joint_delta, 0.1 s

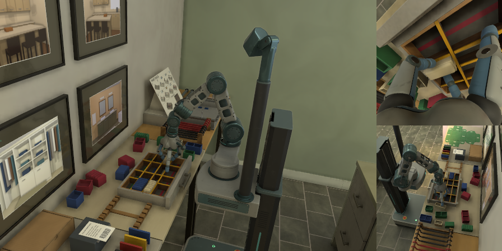R joints 88 -105 16 128 10 30 -5, 392 -125 846, 13 -13 -98, 95 29 9, 32, tips 0 -24 157, 115 0 145, 0 27 158, -115 0 145. Torso joints 562. Base. Camera -83 1344 1749, 22 -88 -41, -96 -28 7

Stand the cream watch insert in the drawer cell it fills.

R499501502499499498500485t500501500i500500500m500497499r500500500 B500500500
